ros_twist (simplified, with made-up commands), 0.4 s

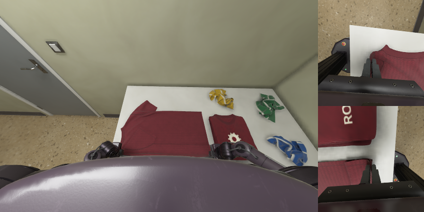R 226 -357 839, 2 1 -100, -100 1 -2, 5. L 235 267 837, 3 0 -100, 100 -1 3, 3. Base. Head 0 57. Camera 122 -1 1636, 54 0 -84, 0 -100 0

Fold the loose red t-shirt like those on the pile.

right_twist: {linear: {x: -0.026, y: 0.002, z: -0.022}, angular: {x: 0.00, y: 0.04, z: 0.00}}
right_gripper: {position: 0.007}
left_twist: {linear: {x: -0.027, y: 0.001, z: -0.023}, angular: {x: 0.00, y: 0.04, z: 0.00}}
left_gripper: {position: 0.000}
cmd_vel: {linear: {x: 0.000, y: 0.000}, angular: {z: 0.000}}
head: {pan: 0.00, tilt: 0.00}
